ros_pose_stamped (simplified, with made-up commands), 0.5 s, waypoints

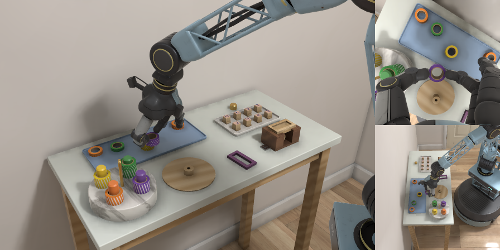R 674 -164 91, 29 -15 -94, -33 -94 5, 33, tips 0 -30 158, 30 102 173, 0 26 160, -30 102 173. Camera 368 702 676, 19 -83 -52, -98 -22 -1
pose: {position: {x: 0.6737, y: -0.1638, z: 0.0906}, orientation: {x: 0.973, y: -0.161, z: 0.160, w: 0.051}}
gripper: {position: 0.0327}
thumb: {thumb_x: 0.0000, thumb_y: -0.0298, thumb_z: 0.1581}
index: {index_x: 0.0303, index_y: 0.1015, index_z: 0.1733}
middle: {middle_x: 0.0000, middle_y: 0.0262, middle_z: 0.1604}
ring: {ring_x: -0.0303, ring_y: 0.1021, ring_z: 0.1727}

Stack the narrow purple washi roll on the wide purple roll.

pose: {position: {x: 0.6566, y: -0.0418, z: 0.1154}, orientation: {x: 0.980, y: -0.116, z: 0.156, w: 0.040}}
gripper: {position: 0.0180}
thumb: {thumb_x: 0.0000, thumb_y: -0.0249, thumb_z: 0.1560}
index: {index_x: 0.0303, index_y: 0.0949, index_z: 0.1762}
middle: {middle_x: 0.0000, middle_y: 0.0187, middle_z: 0.1574}
ring: {ring_x: -0.0303, ring_y: 0.0947, ring_z: 0.1762}
